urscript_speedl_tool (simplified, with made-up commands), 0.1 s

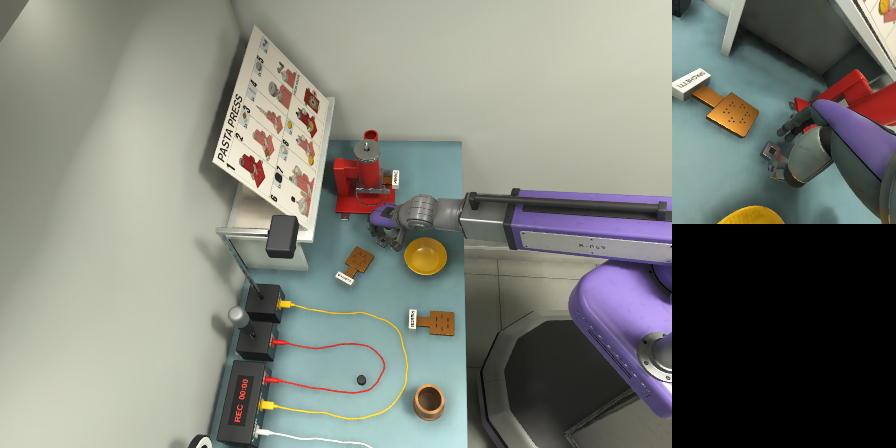R -9 1174 665, 0 100 0, -78 0 62, 37, tips 15 22 122, 23 73 123, 6 73 123, -9 32 78, -18 33 70. Base. Camera 1992, -10 85 52, 99 12 0

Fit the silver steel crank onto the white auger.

speedl(in_tool([0.000, -0.002, 0.058, 0.01, -0.01, 0.09]), a=5)
rq_move(155)
set_thumb([0.000, 0.000, 0.000])
set_index([0.000, 0.000, 0.000])
set_middle([0.000, 0.000, 0.000])
set_ring([0.000, 0.000, 0.000])
set_little([0.000, 0.000, 0.000])
set_base([0.000, 0.000, 0.00])
